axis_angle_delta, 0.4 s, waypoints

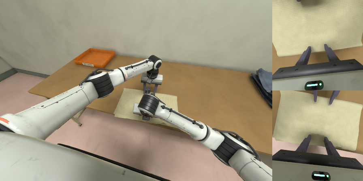R 417 29 830, 34 2 -94, 7 -100 1, 60. L 600 40 828, 4 0 -100, -7 100 0, 61. Base. Head 15 48. Camera 146 20 1344, 65 17 -74, 26 -97 0

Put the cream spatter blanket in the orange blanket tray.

right position: -0.1 0.0 -1.3; rotation: 0.86 -0.25 -0.45 0.3
left position: 0.0 -0.1 -1.2; rotation: -0.10 0.09 -0.99 0.3
base: 0.0 0.0 0.0
head: -0.1 0.0
